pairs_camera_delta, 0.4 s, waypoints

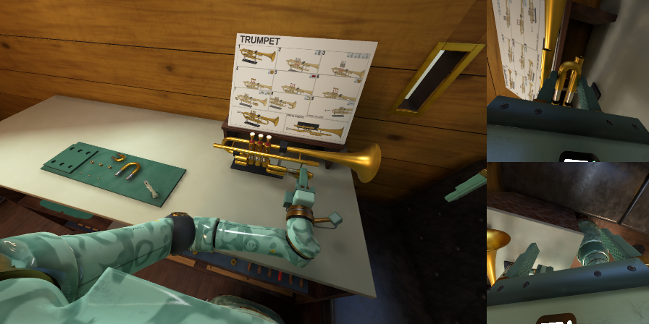R 423 108 285, 0 68 74, 26 71 -65, 110. L 183 45 531, 25 -71 66, -1 68 74, 37. Base. Head 15 48. Camera 525, 0 -67 -74

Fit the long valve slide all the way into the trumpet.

R: position x=+0 y=-1 z=+0 | L: position x=-7 y=-2 z=+1 rotation rx=+0.4 ry=+0.6 rz=+0.1 grip=-8 | base forward=+0 left=+0 turn_left=+0.0 | head pan=-0.2 tilt=+0.0
